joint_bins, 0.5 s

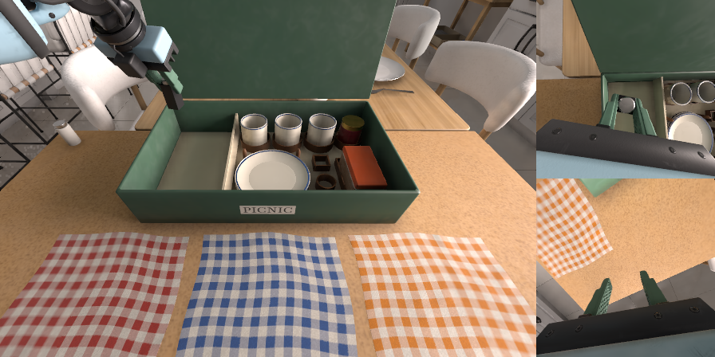R joints 141 73 -78 102 -80 113 -43, 466 -441 186, 1 0 -100, 96 -27 1, 50. L joints 146 36 -98 80 -90 72 31, 697 205 174, 45 -12 -89, -26 -97 0, 25. Torso joints 244. Base. Head 0 48. Camera 241 0 391, 67 0 -74, 0 -100 0

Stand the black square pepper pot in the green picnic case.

128 128 128 128 128 128 128 115 119 107 144 125 143 124 82 0 128 128 128 128 128 128
